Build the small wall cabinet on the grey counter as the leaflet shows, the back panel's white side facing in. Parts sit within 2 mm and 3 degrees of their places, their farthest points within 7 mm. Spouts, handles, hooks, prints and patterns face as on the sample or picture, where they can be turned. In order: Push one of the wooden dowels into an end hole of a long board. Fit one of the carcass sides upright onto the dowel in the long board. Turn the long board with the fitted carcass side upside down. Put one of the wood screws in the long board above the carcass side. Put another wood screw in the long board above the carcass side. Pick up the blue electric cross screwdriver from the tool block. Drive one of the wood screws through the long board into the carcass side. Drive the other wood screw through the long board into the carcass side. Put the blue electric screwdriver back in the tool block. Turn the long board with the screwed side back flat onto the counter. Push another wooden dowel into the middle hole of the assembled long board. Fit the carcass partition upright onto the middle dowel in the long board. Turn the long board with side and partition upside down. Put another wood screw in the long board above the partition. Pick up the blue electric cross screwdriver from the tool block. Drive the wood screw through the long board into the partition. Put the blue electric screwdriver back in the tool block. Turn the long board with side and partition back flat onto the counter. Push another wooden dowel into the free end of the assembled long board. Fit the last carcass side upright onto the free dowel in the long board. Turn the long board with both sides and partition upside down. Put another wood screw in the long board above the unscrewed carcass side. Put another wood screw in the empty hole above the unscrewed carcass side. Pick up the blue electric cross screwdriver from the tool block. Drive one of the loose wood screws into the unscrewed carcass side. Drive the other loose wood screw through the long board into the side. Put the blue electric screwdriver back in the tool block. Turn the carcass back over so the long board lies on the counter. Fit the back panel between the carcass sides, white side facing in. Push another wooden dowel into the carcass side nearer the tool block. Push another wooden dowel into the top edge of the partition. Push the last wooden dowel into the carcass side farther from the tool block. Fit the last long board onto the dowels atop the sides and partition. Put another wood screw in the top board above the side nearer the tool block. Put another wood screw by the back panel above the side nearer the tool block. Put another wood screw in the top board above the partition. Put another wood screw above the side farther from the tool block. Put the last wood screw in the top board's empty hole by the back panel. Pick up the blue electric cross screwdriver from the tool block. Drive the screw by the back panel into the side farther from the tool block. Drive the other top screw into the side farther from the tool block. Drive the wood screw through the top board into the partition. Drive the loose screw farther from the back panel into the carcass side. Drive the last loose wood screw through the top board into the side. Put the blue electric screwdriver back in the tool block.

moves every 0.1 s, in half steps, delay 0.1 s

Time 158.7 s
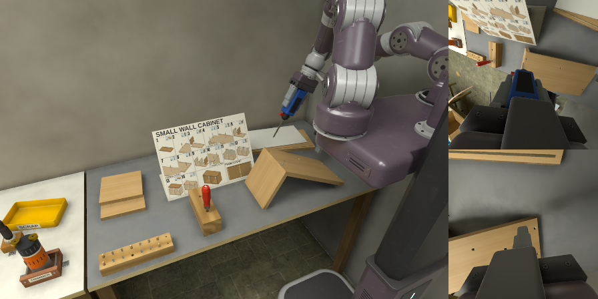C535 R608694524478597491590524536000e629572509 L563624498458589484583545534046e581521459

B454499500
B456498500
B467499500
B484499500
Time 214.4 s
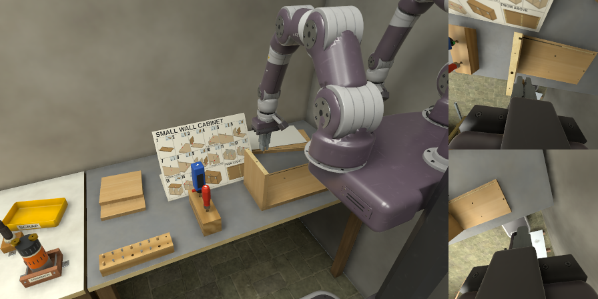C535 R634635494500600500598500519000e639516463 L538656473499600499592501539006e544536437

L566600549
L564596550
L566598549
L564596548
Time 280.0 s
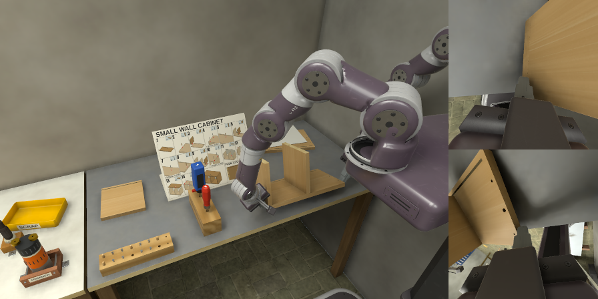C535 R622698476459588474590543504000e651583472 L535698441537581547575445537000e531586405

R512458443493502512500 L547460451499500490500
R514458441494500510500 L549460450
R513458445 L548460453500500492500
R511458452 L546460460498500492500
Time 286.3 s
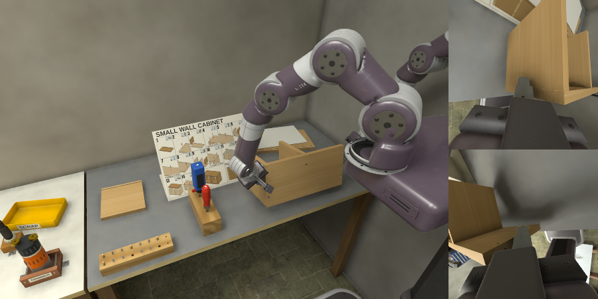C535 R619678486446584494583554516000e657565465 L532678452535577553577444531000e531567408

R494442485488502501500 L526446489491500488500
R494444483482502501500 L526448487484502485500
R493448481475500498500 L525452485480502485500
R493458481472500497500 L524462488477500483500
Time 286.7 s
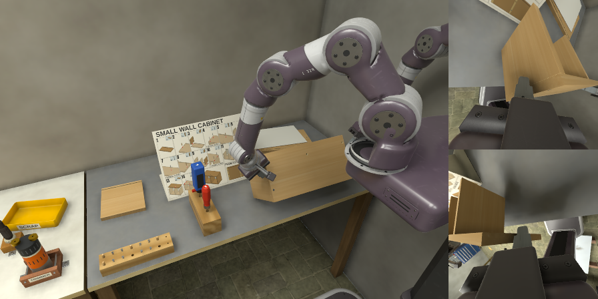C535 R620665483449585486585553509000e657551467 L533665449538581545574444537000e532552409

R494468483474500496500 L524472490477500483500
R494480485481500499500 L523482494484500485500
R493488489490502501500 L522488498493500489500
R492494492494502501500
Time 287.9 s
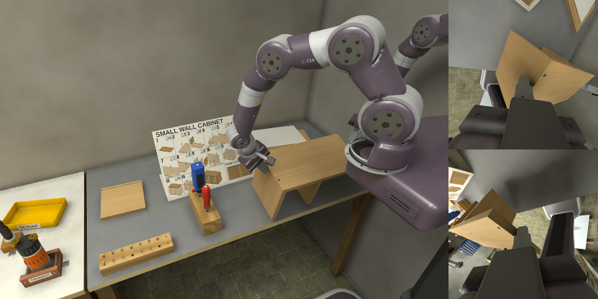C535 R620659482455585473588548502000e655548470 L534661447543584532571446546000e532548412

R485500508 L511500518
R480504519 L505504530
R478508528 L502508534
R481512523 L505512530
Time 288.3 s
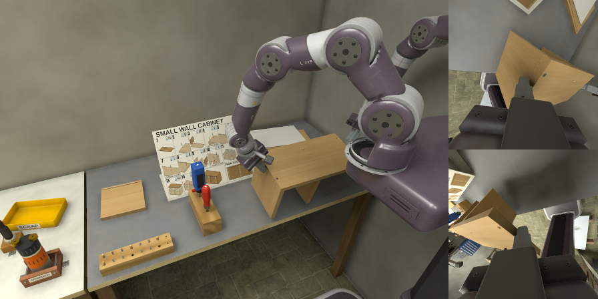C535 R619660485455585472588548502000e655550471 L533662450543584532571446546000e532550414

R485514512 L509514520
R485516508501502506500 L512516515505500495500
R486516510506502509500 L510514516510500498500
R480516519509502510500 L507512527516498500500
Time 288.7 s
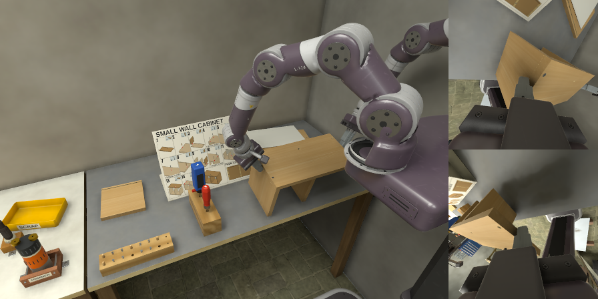C535 R617664490454585473588548502000e654555474 L531666456543584533571446545000e531555417

R478514528511500510500 L502514534519500501500
R477512533511500510500 L501512537518500499500
R480510528508502508500 L502510531514500499500
R486506518 L503504522510500498500
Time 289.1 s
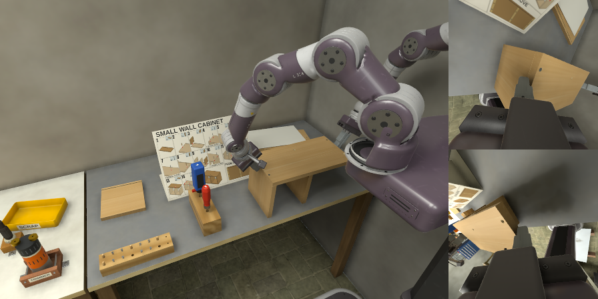C535 R614668497451585480586551507000e653560475 L528670463540581542573444539000e531561417

R490506509503502503500 L507504513
R494508500501500504500 L510504508503500497500
hold
R493506498
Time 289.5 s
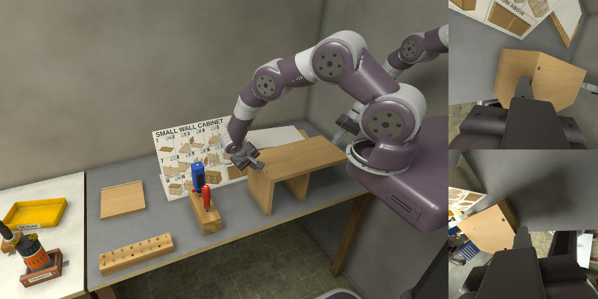C535 R613668500449584483584553509000e653562476 L527670465540580546573443536000e531564418

R493506498
hold
L511504501
hold
R497506497 L508504500
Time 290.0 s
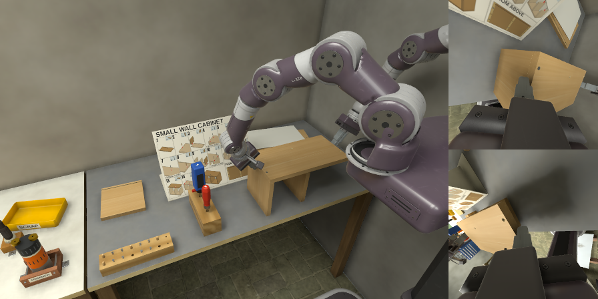C535 R613668500448584482584554508000e653562476 L527670466540579546573442536000e531564418

R499506496 L508502500
R501504498 L504500499
R506500500 L499498496
R511494501 L492492494
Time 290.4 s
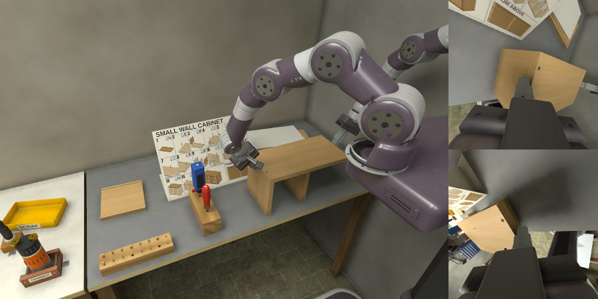C535 R613668501448584482584554508000e654562476 L527670465540579546573442536000e530564417

R515488502 L490486492
R517484502 L490482492
R513484503 L492484494
R508488500 L497488495
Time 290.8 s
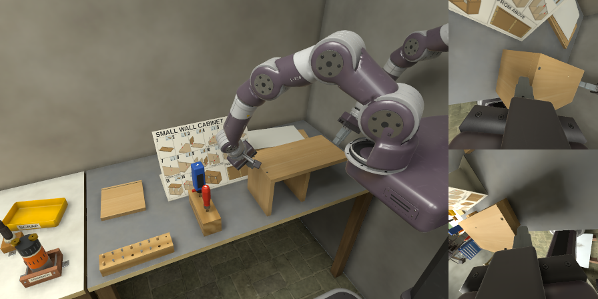C535 R616666502448584483584554508000e656560476 L524668464540579546573442536000e529563416

hold
hold
R502498500 L500498500
R504492499 L499490496
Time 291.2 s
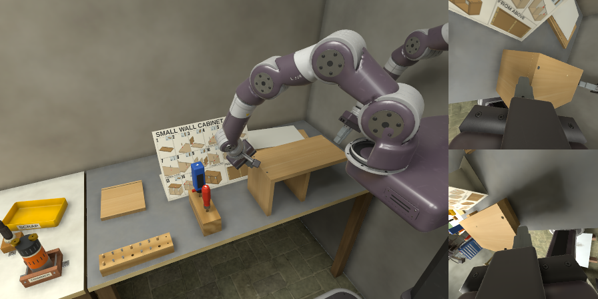C535 R617665502448584483584554508000e656559476 L524667464541579546573442536000e529562416

R504488501 L499484494
R504490499 L501486496
hold
hold
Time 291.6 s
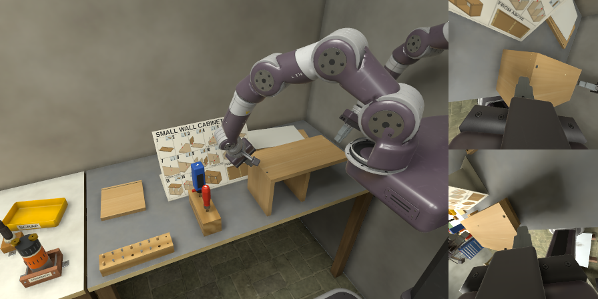C535 R617664502448584483584554508000e656558476 L523665464540579546573442536000e529560415

hold
R508482500500500498500 L495484487499500502520
R518462499501500496500 L488472470
R536450497506500490500 L482480445495502505500
R556446492508498483500 L476500421490502511500
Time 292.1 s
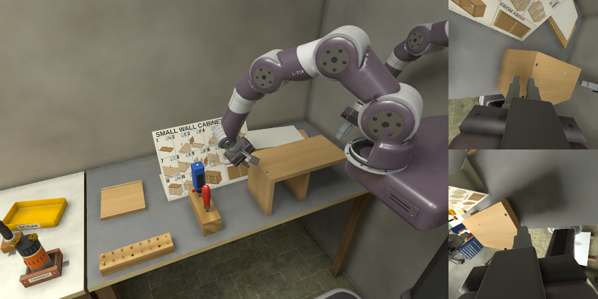C535 R619660503450585483585552508000e657554475 L522662461540580546573443537020e529556413

R576444489510496475500 L467522401485504516500
R590444488512494466500 L460540389482504517500
R600444487513494462500 L451552389482504517500
R604444486514494459500 L440558393482506519500
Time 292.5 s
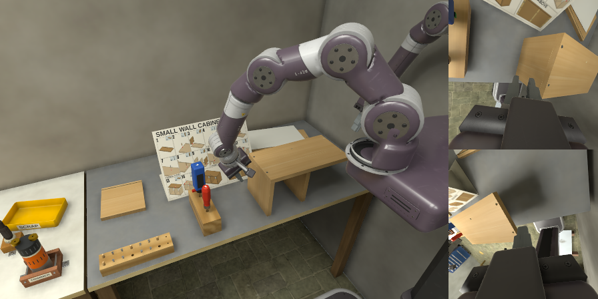C535 R634648500466593489592536513000e661537469 L514666441532587537579454540020e525555404

R594450487513494462500 L429560400480506519500
R581456488512496466500 L420562405478504520500
R560468491508496475500 L413560410478504520500
R540478494504498483500 L409554416480504519500
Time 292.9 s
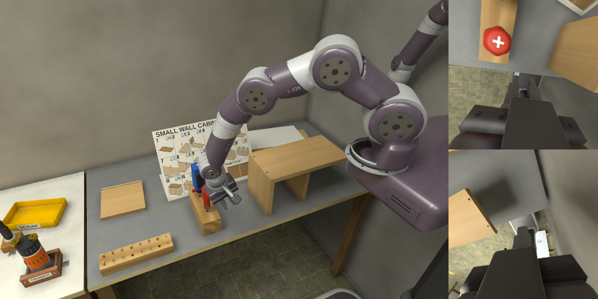C535 R654638497492600499598508518000e664523461 L499679420522595524586470542020e518564395

R522490498 L403542417480504519500
L399528420480504519500
L400518424480504519500
L409512432482504517500
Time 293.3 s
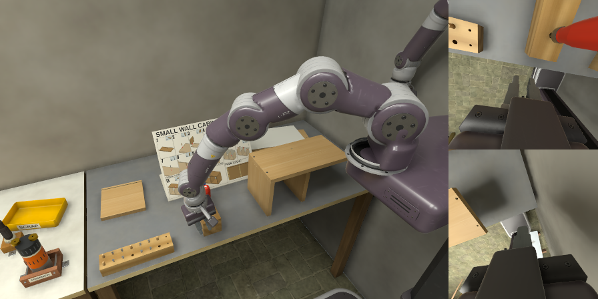C535 R659635497500600500598500519000e665520459 L478689402510599511590487542020e513576388

L432508451487504514500
L457504468490502509500
L480500485
hold
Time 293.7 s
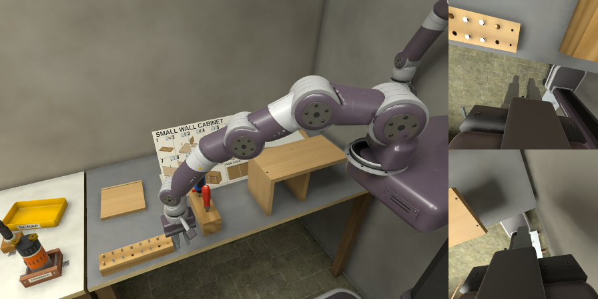C535 R659635496500600500598500519000e665520459 L463691391502600501592498540020e511585385

L502498500
L504498499500500502500
L501498498
R501498498 L501498498
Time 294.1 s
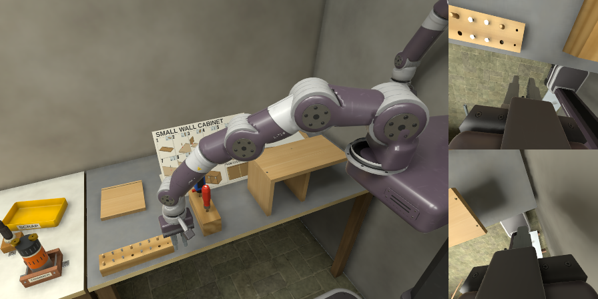C535 R659635497500600500598500519000e665520459 L462691391500600500592500540020e511585384

B501501500
B505508500
B513521500
B521533500
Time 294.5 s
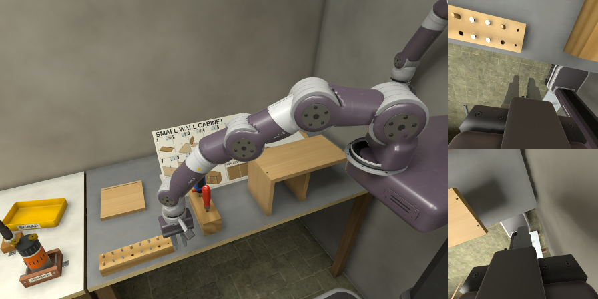C535 R658635497500600500598500519000e663520459 L461691391500600500592500540020e510585385

B526540500
B526542499
B523536499
B515524500
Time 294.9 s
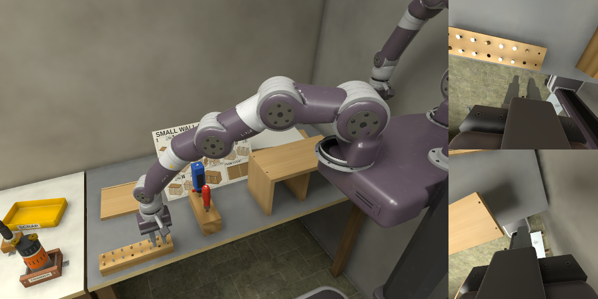C535 R638635500500600500598500519000e645520462 L441692394500600500592500540020e491585388

hold
hold
hold
hold
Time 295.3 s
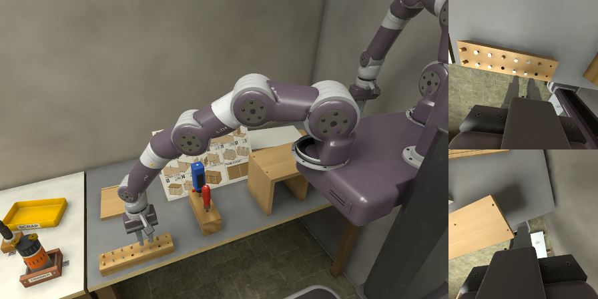C535 R632635501500600500598500519000e638520464 L434692395500600500592500540020e484584389

hold
hold
hold
hold
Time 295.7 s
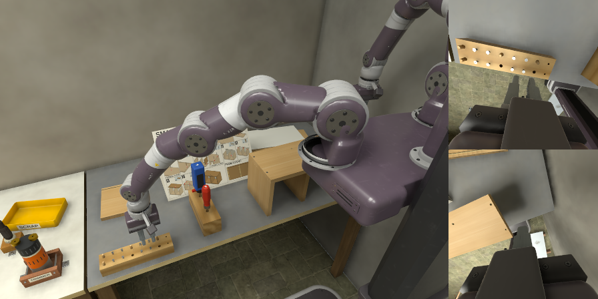C535 R632635501500600500598500519000e638520464 L435692395500600500592500540020e484585389

hold
hold
L503496503
L502498508500502500500
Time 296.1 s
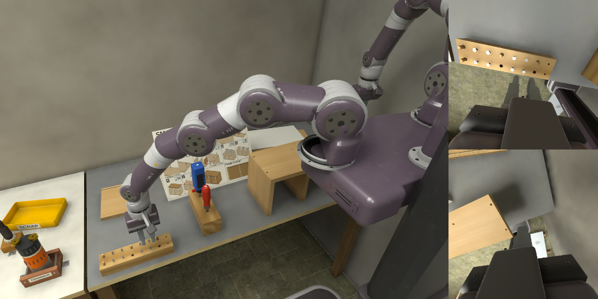C535 R632635501500600500598500519000e638520464 L435691395500600500592500540020e484585389

L502498510
L504496509
hold
hold
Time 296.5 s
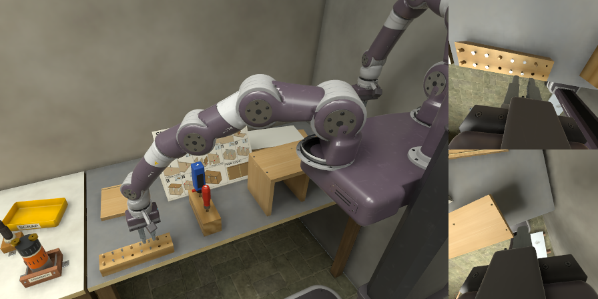C535 R632635501500600500598500519000e638520464 L435691397500600500592500539020e484585390

hold
hold
hold
L500508500
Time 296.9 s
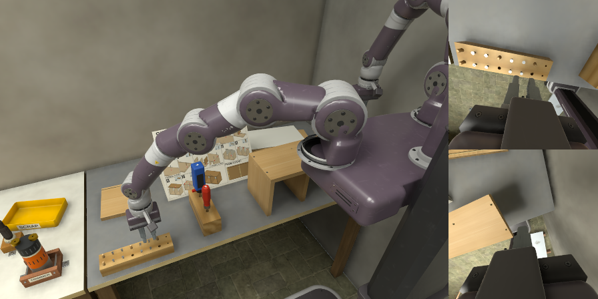C535 R632635501500600500598500519000e638520464 L435691397500600500592500539020e484584390

L498520500
L498532500499502502500
L498538499
L500536498
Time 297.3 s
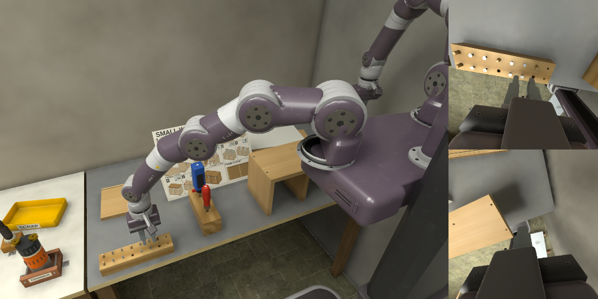C535 R632635501500600500598500519000e638520464 L435696398500600500592500539020e485590390

L500530498
L502522500
L502514500
L502506500
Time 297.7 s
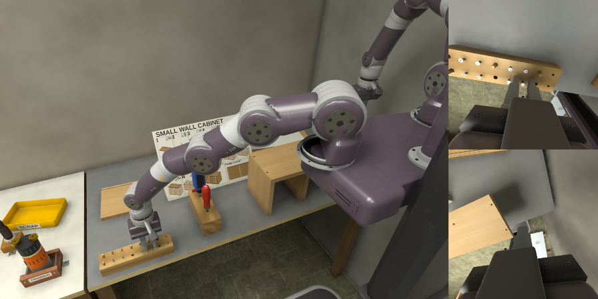C535 R632635501500600500598500519000e638520464 L434703398500600500592500538020e487600390

hold
hold
L502496500500500500480
hold
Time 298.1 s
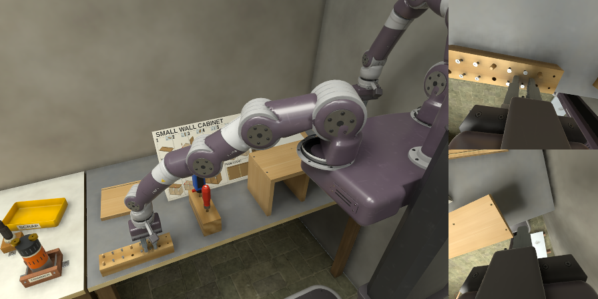C535 R632635501500600500598500519000e638520464 L434704398500600500592501538020e488602390

hold
hold
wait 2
L502494500
L502488500
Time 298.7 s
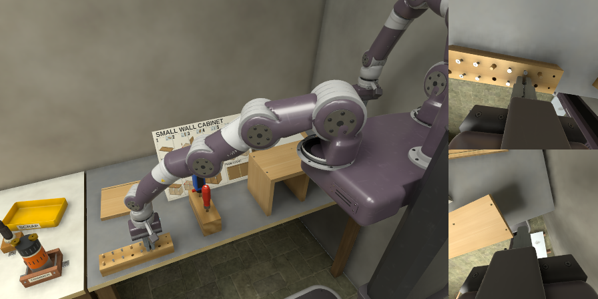C535 R632635501500600500598500519000e638520464 L434704398500600500592500538006e488602390

L502478500
L504472499
L504464499
L504460499
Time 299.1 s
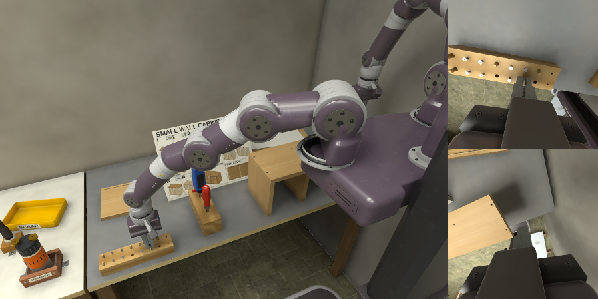C535 R632635501500600500598500519000e638520464 L434699398499600500592501538006e486597390

L506452500
L511444503
L526434514
L542424529
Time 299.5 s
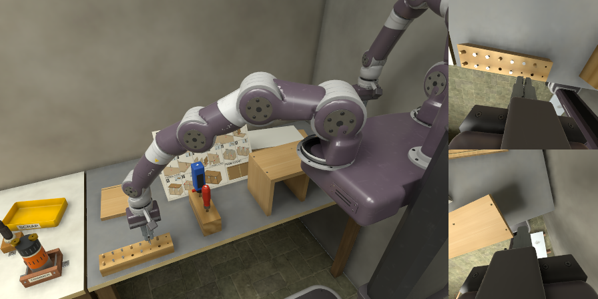C535 R632635501500600500598500519000e638520464 L435689399499600500592501539006e484583391

L560416541
L575414551501500498500
L582416556
L585414557
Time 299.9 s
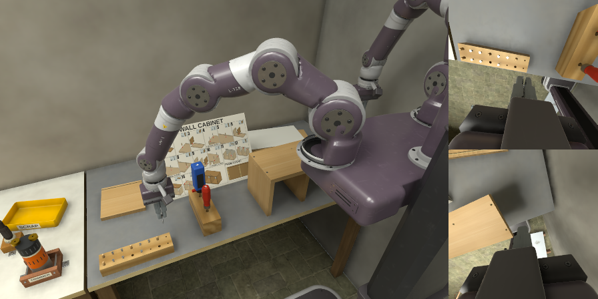C535 R632635501500600500598500519000e638520464 L449671408498600500592502539006e488560397

L582414556
L583416558
L585426559e564428533
L590436562e569442530
